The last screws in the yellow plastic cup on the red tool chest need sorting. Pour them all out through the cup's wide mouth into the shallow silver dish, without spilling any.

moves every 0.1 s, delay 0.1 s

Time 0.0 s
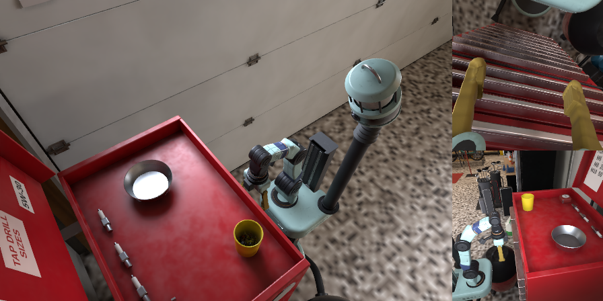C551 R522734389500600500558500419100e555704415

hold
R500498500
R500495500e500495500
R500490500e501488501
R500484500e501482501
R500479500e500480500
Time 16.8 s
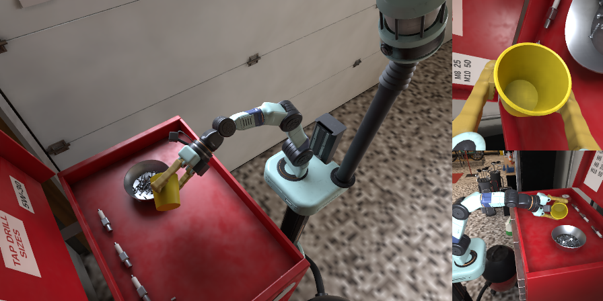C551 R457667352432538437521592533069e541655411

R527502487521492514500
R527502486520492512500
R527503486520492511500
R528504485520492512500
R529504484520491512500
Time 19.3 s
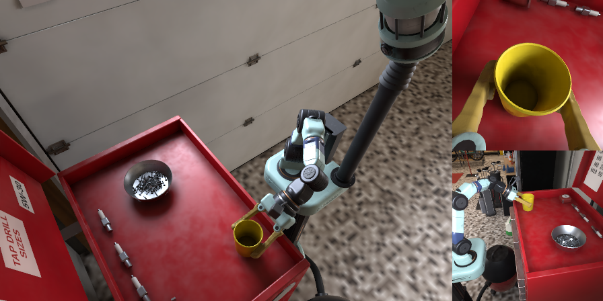C551 R508682326429554455447500585073e557654403

hold
hold
hold
R502497503
R506494505
R514489509
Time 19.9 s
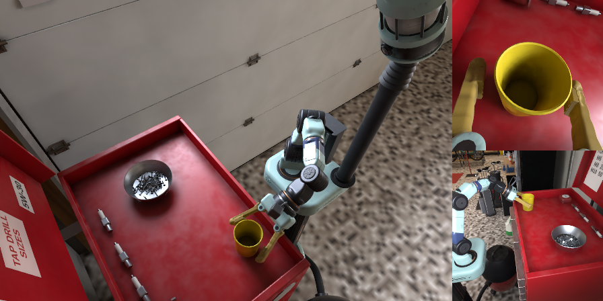C551 R508681327429554455447500585100e557654404

R520484513
R525479516
R529476518
R529476519
R526479517
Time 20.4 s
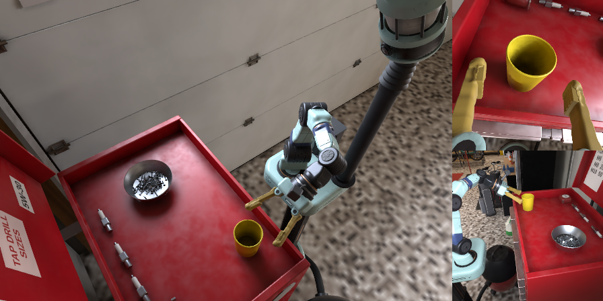C551 R519672334429554455446500584100e560652410

R518485512
R511490508
R505495504
hold
hold
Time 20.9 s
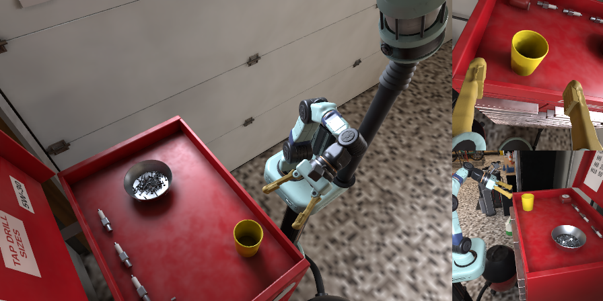C551 R529665340429554455446500584100e561652413

hold
hold
R500500500
hold
hold
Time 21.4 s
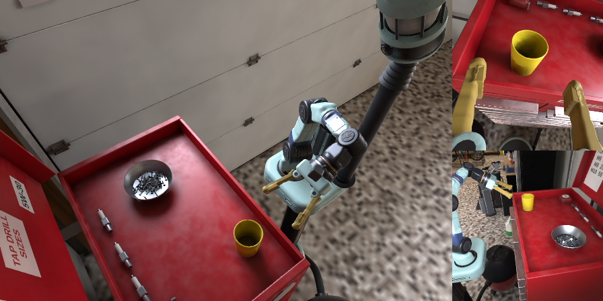C551 R529665340429554455447500585100e561652412

hold
hold
hold
hold
hold
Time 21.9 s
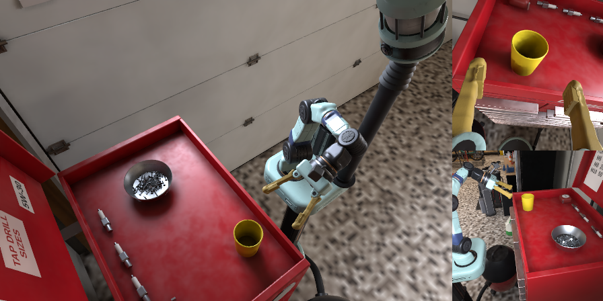C551 R529665340429554455447500585100e561652412

done
